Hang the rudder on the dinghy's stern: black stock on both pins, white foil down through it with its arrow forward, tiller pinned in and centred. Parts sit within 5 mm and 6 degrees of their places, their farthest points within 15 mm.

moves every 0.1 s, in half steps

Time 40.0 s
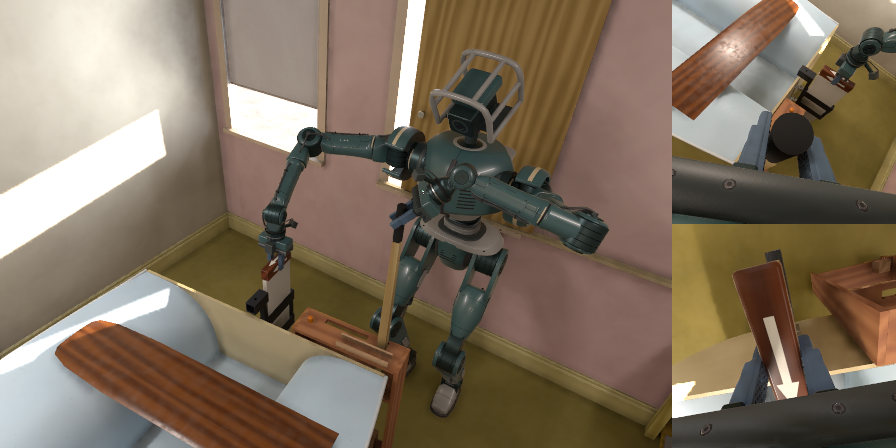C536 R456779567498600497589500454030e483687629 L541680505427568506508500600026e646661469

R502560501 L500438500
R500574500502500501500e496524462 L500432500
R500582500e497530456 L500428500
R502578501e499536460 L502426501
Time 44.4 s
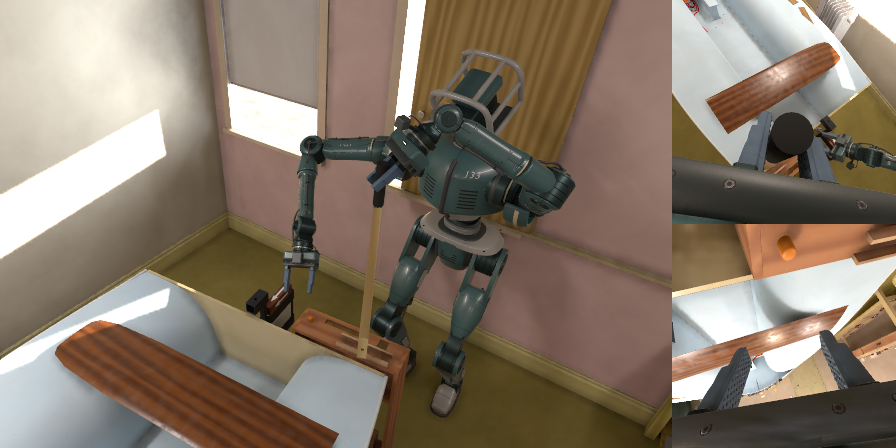C536 R478771528494562421596482478070e486698636 L521641482430568480471499596026e624640484

R532456449463492507500 L442500432498468499500
R530454448463492507500 L444498433498468499500
R530454448463494507500 L453498442500472500500
R530452448463494507500 L465498458500478500500
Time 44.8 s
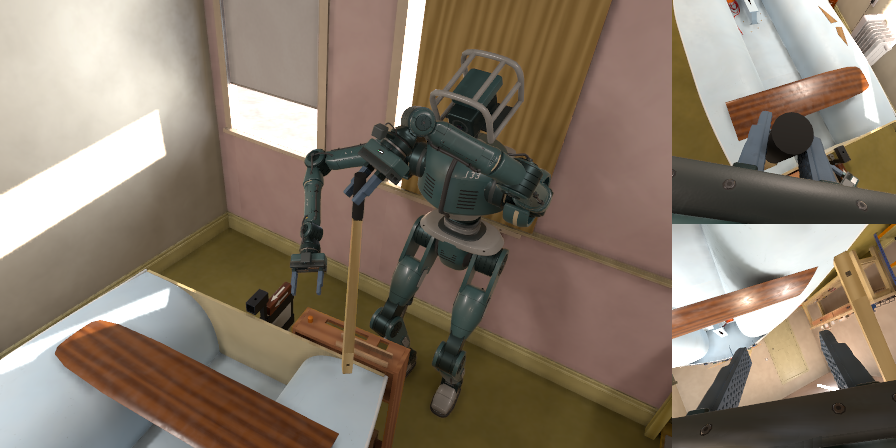C536 R485763518496541409597481487070e491713638 L510641469436569466452499588026e609640494

R529454450466494506500 L482498478
R529452450463494507500 L495500493
R531454450463494507500
R532454453464494505500
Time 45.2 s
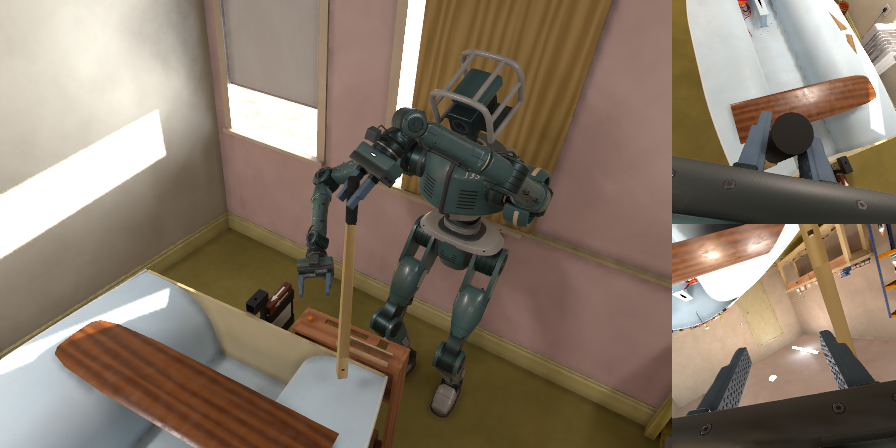C536 R492751506500512401599483498070e499730634 L507641465439569461446499584026e605641497

R530454452464494505500
R532454451463494507500
R532454451463494507500
R533454454464494505500
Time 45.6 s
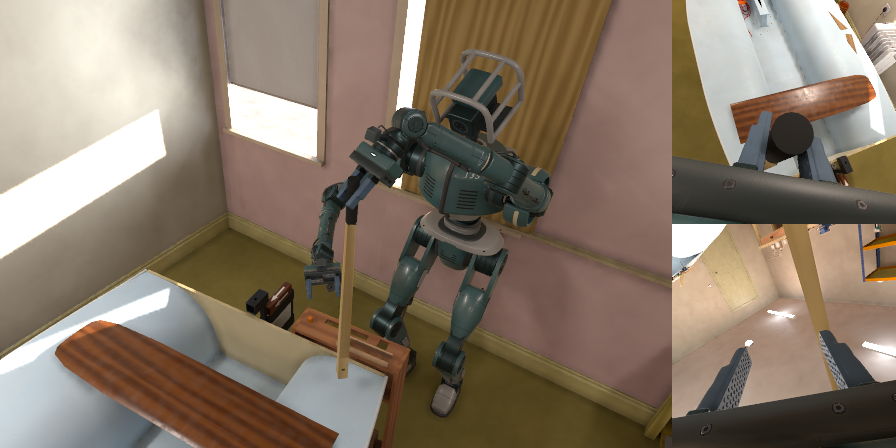C536 R499741495504484401599488506070e507742624 L506641465439569461446499584026e605640497

R533454454464494505500
R533454456466494506500
R533454456466494506500
R532456458466494506500
